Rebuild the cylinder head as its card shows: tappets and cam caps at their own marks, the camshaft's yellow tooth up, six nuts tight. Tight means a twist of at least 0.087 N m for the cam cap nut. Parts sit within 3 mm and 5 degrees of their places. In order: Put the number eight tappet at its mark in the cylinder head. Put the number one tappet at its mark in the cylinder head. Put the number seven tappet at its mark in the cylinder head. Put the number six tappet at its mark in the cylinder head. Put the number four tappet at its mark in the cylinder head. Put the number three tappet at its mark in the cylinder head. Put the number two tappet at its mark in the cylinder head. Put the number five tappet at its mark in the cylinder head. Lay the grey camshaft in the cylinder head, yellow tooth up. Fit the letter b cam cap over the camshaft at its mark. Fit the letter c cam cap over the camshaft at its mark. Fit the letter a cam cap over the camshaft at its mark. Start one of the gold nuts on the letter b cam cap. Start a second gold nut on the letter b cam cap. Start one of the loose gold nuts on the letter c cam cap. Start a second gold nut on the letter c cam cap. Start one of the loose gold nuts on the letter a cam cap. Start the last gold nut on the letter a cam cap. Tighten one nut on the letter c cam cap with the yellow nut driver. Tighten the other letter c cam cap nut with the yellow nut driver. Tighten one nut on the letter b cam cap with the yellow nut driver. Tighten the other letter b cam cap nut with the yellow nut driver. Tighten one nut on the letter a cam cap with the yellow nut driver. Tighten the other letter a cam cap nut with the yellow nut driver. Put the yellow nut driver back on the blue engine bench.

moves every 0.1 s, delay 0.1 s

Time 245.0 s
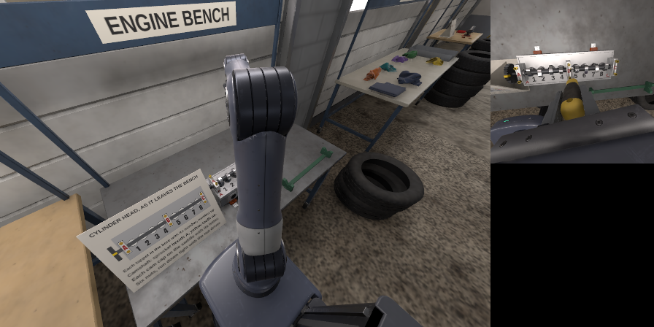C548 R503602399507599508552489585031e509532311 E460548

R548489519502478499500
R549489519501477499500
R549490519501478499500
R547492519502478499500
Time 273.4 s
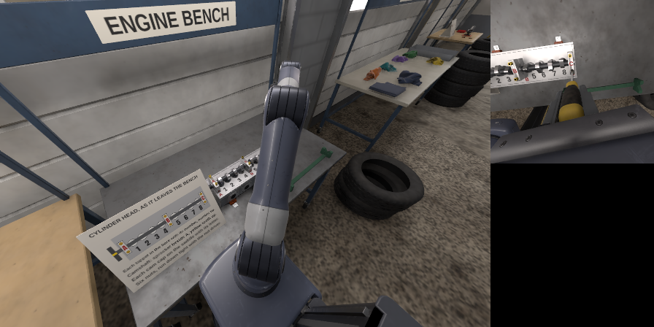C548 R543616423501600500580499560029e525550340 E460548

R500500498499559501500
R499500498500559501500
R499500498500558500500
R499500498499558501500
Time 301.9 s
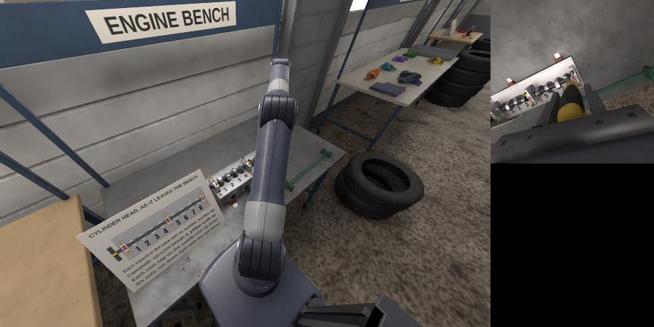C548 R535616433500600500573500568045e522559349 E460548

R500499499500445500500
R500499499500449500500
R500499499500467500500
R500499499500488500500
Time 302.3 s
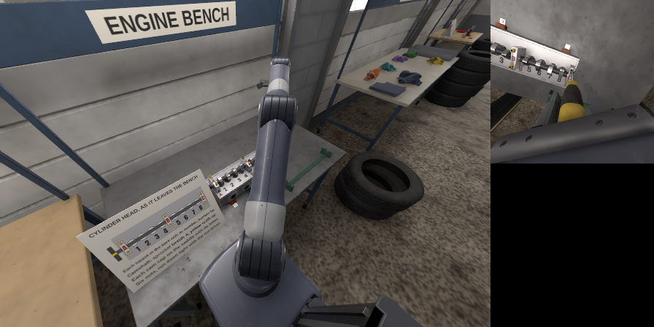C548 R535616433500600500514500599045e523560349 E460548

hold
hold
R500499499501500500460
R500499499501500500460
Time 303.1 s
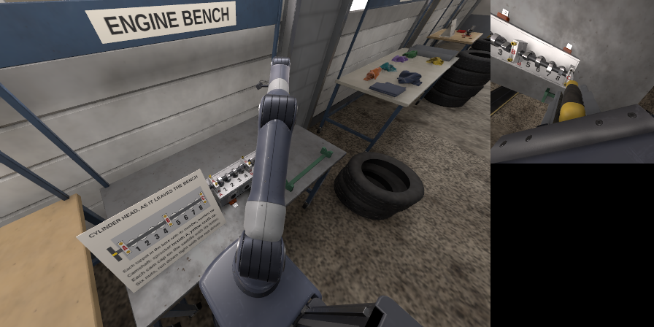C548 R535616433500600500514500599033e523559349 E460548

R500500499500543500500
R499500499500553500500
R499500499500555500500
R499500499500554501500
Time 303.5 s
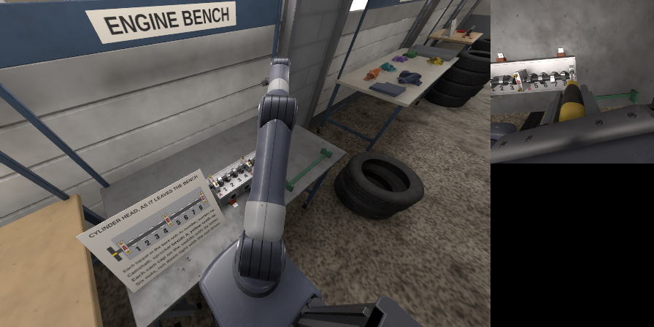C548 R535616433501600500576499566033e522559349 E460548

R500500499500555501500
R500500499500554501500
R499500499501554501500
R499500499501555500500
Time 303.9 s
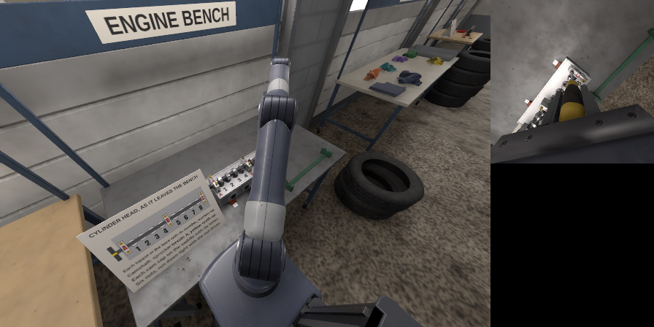C548 R535616433500600500599500489033e522559349 E460548

R499500499501554501500
R500500500501554501500
R500500500501555501500
R500500500501555501500
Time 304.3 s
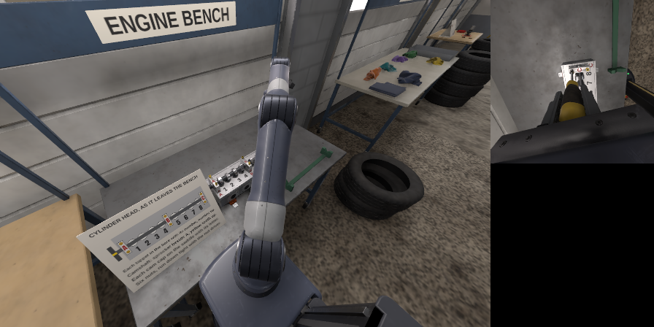C548 R535616433501600500569499427033e522559349 E460548

R500500500501555501500
R499500500501554500500
R499500500501554500500
R500500500501555500500
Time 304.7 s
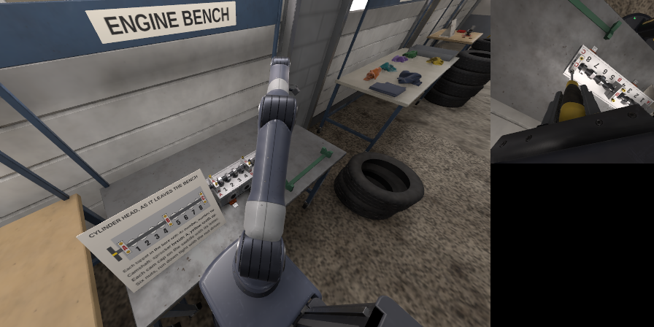C548 R535616433501600500484500401033e522560349 E460548

R500500500501552500500
R500500500501540500500
R500500500501526500500
R500500500501514500500
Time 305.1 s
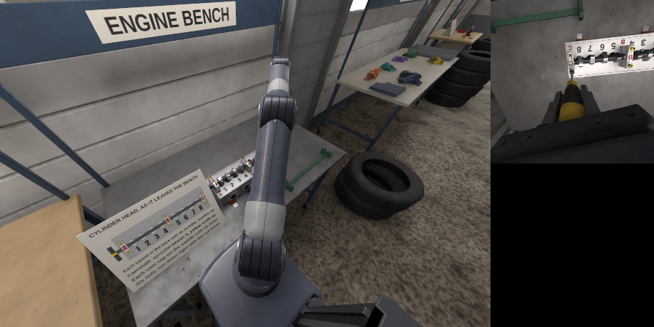C548 R535616433500600499432500427033e522560350 E460548

hold
hold
R500500499501495500500
R500499499501489500500
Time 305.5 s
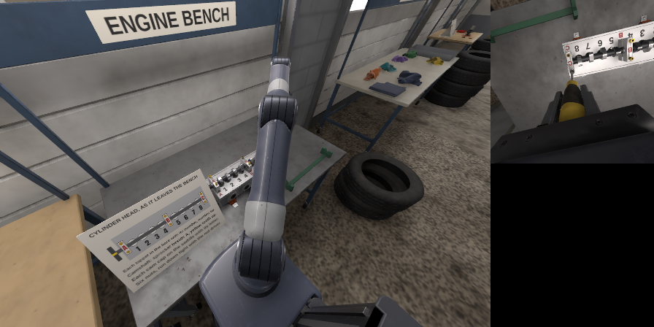C548 R535616433500600500431500428033e523560349 E460548

R500496500501491500500
R500493500500496500500
R500489499
R500487498501497500500
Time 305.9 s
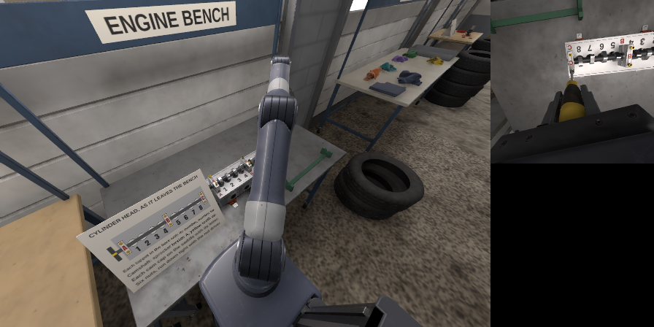C548 R535614433500600500437499422033e523560349 E460548

R496488494500485500500
R492490490499471500500
R489492486499457500500
R487494484499449501500
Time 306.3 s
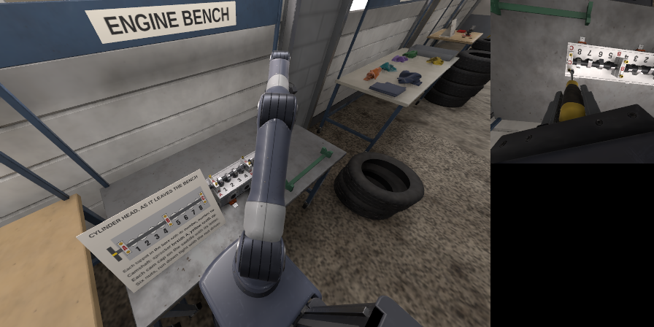C548 R533610430500600499463499407033e522558348 E460548

R486496482498445501500
R486496482498443500500
R487496482498444499500
R487496482498444499500
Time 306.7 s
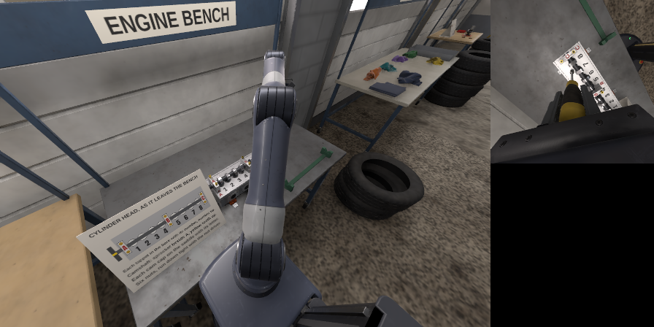C548 R526608422502600497552496415033e518549340 E460548

R487496483498443498500
R487495483499444498500
R486496483499443498500
R487496483499444498500
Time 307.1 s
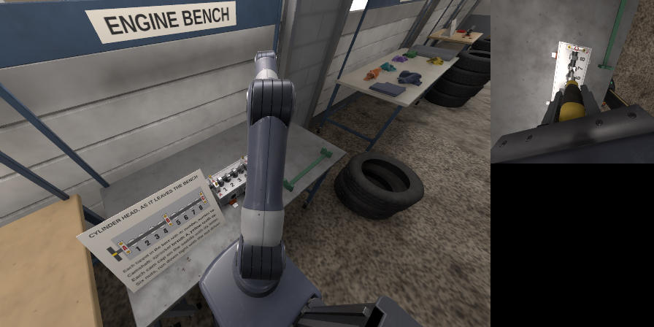C548 R521607415507600499598493483033e514542332 E460548

R487496484499444498500
R487495484500444498500
R486496484501443498500
R485496484501443498500
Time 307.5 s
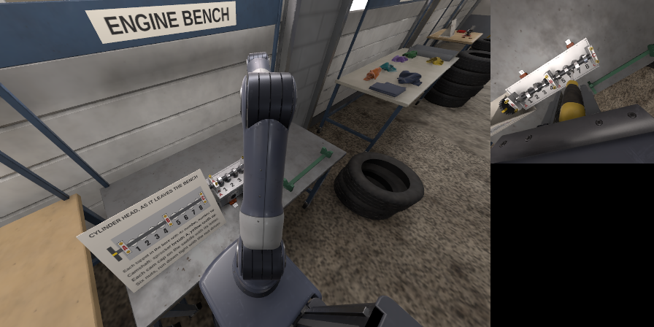C548 R516606410509600505584490554033e512538324 E460548

R485496484501444499500
R485496484501443499500
R485496484502444499500
R485496484502443500500
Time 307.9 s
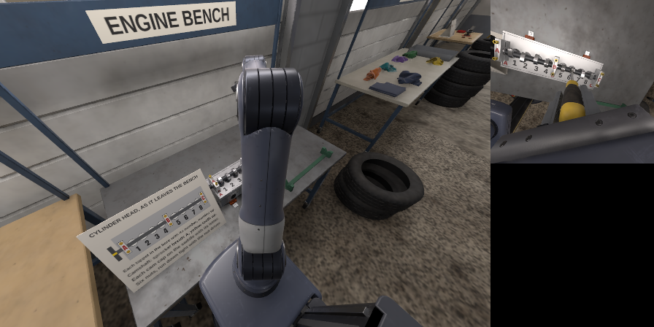C548 R509605403503599512516487598033e511533314 E460548

R484499483502442500500
R485504484502447500500
R489514489501462500500
R495523494500479501500
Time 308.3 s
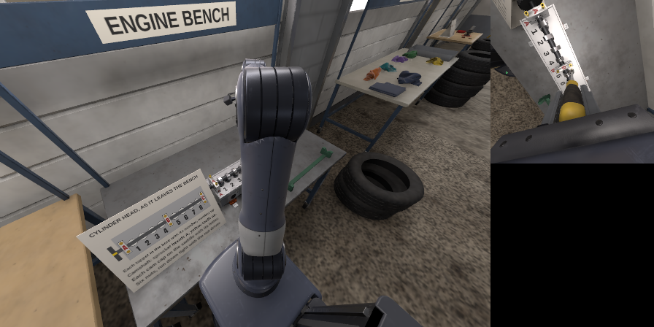C548 R503606396492599514441484579033e511530306 E460548

R499518497500491501500
hold
R500499499
hold
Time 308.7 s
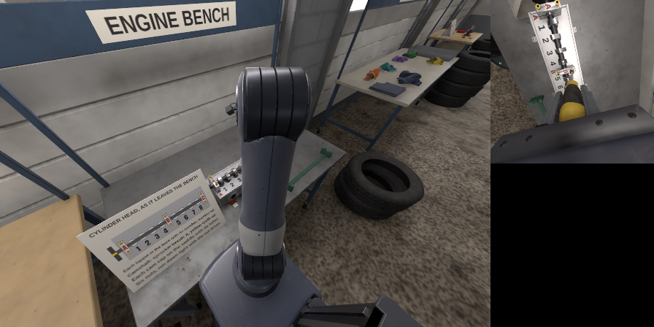C548 R502612395490599512432484571033e511530307 E460548

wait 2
R500500500
R500501501
R500501502
R500501501
R500501500
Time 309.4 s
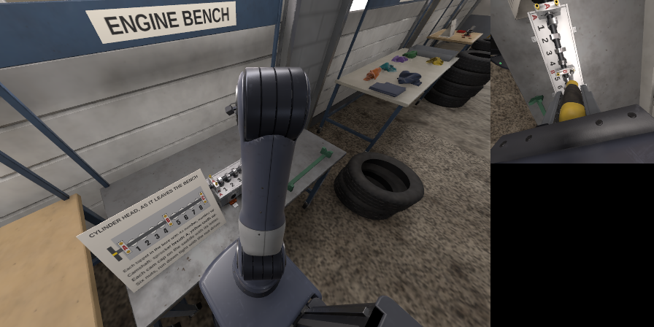C548 R502612396490599512432484571033e511530308 E460548

R500501499
hold
R501501500
R501501500
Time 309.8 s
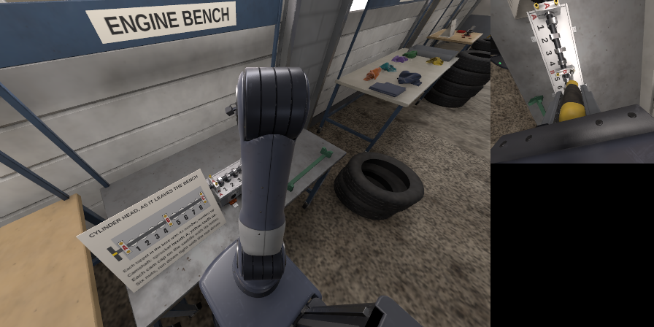C548 R502613396490599512432484571033e511530308 E460548

R500499499
hold
hold
hold
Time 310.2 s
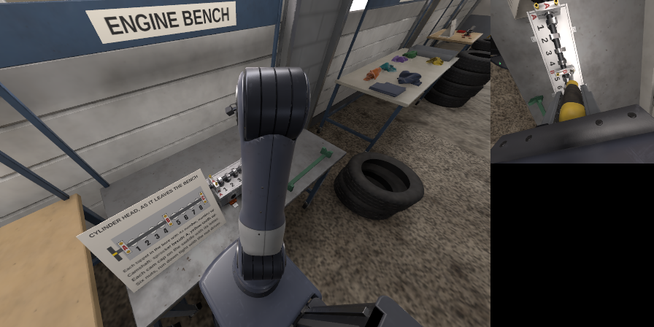C548 R502613396490599512432484571033e511530308 E460548

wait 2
R500500501
R499500502
R499500502
R499500501501501500500
R499500501500507501500
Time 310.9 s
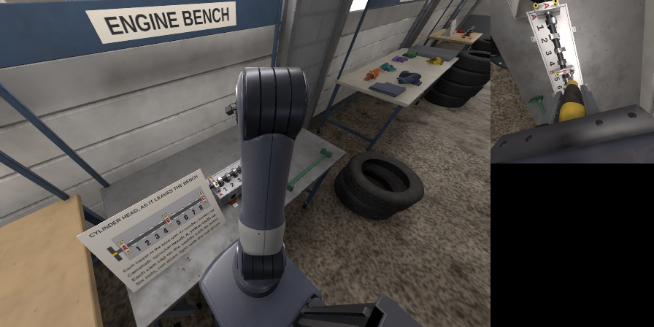C548 R501613397490599512432485571033e511531309 E460548

R499501500500509501500
R500501500501494500500
R500501500503480498500
R500501500501498500500
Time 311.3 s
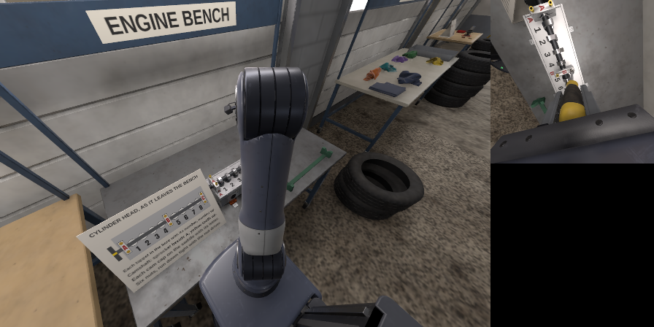C548 R501613397490599512434484573033e510531309 E460548

R500501500498522503500
R500500500498522503500
hold
hold
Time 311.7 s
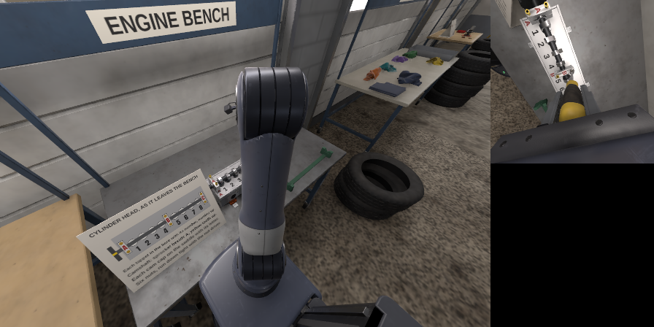C548 R501614397490599512443484581033e510531309 E460548

R500499500501500500500
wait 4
R501499500
hold
R501499501
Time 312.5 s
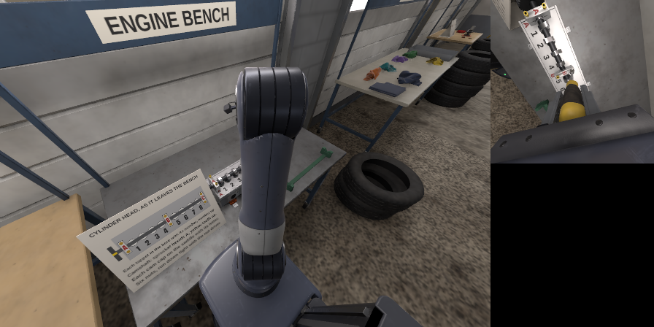C548 R501614397490599512444484582033e511531309 E460548

hold
hold
hold
R498499502497524501500
